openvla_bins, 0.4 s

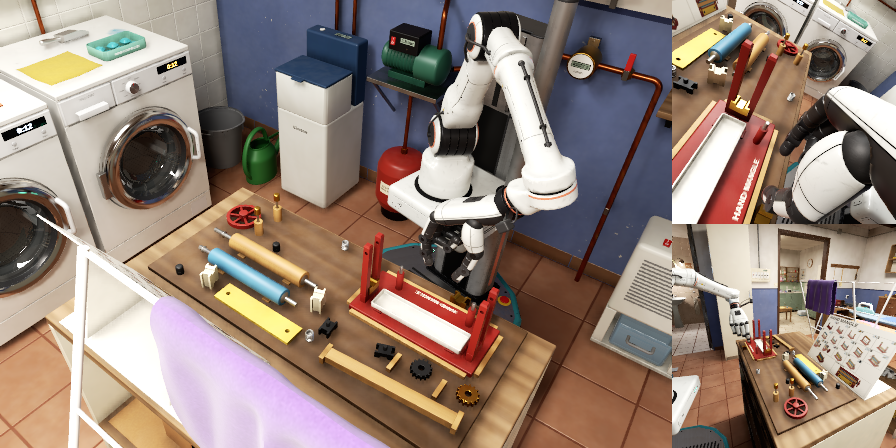R 226 88 1152, -14 83 54, -75 -44 49, 28, tips 21 32 176, 21 101 178, 9 62 105, -14 57 94, -31 55 85. Base. Camera 909, 2 -77 -64

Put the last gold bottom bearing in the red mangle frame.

160 149 133 147 143 117 53 128 128 128 128 128 128 128 128 128 128 128 128 128 128 128 128 128 128
